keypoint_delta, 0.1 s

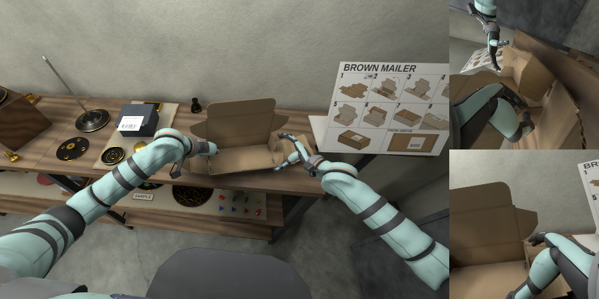R 168 517 372, -79 55 27, 24 -14 96, 81, tips 13 -25 95, 18 102 96, 4 103 97. L -60 545 392, -7 85 52, -99 0 -13, 0, tips 15 -31 90, 16 -42 91, 6 -38 52. Base. Head 6 50. Camera 578, -1 80 59, 100 1 0

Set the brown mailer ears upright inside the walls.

R500502505499496497499502498t499501501i500500500m500500500 L500505502499500499499501499t501488495i503513489m500500500 B500500500
